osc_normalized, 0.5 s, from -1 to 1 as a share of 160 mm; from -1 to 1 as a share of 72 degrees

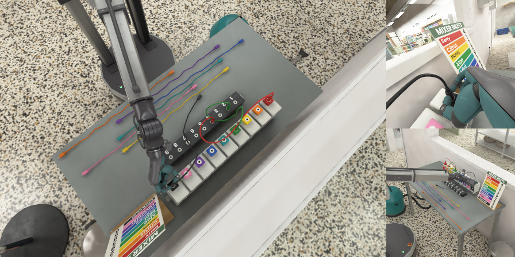R 971 -300 155, 76 25 -60, 30 -95 0, 0, tips 22 33 105, 20 60 103, 7 33 70, -8 29 64, -17 31 56. Base. Camera 1008 -258 948, -20 18 -96, 61 79 2

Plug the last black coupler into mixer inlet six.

[-0.285, -0.081, 0.416, -0.022, -0.006, 0.010, 0.86, -0.019, -0.027, -0.006, -0.009, 0.040, 0.013, 0.000, 0.011, 0.082, 0.000, 0.011, 0.065, -0.004, 0.003, 0.068, 0.000, 0.000, 0.000]
